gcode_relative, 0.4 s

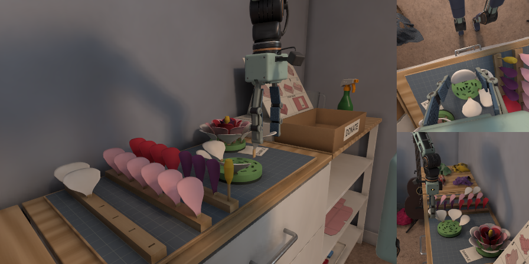R 388 -178 950, -4 1 -100, -1 100 1, 73. Base. Camera 75 369 1108, 69 -68 -25, -71 -70 -3

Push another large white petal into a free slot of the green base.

G91 G1 X-1.7 Y-2.6 Z-24.6 A0.0 B0.3 C-1.1 S72.6
